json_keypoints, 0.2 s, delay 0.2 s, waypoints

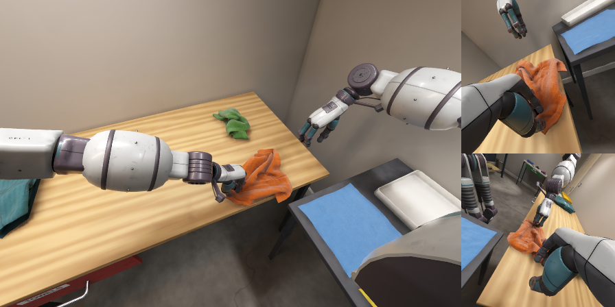R 544 -519 968, 1 0 -100, 8 100 0, 36, tips 22 30 153, 30 86 155, 6 86 155. L 509 -168 845, -1 -1 -100, -35 93 0, 11, tips 22 -40 153, 30 -74 156, 6 -70 155. Base. Head -20 49. Camera 154 -27 1498, 62 -23 -75, -34 -94 0
{"right": {"points": [543.0, -519.0, 1088.0, 541.8, -547.1, 968.0, 546.2, -491.3, 968.0], "thumb": [21.5, 29.7, 153.3], "index": [29.7, 85.8, 154.9], "middle": [5.7, 86.4, 154.6]}, "left": {"points": [510.2, -167.5, 964.6, 503.8, -153.7, 844.6, 515.0, -183.1, 844.7], "thumb": [21.9, -39.9, 153.5], "index": [29.6, -73.6, 155.6], "middle": [5.7, -70.0, 154.9]}, "base": [0.0, 0.0, 0.000], "head": [-0.351, 0.851]}

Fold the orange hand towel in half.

{"right": {"points": [543.5, -518.9, 1088.1, 541.6, -546.9, 968.1, 546.9, -491.3, 968.1], "thumb": [21.7, 29.4, 153.5], "middle": [5.7, 86.7, 154.7]}, "left": {"points": [510.0, -167.6, 961.3, 505.5, -158.1, 841.3, 512.6, -176.8, 841.3], "thumb": [20.9, -48.7, 152.7], "index": [29.6, -73.2, 154.5], "middle": [5.6, -60.9, 154.3]}, "base": [0.0, -0.3, 0.000], "head": [-0.349, 0.850]}
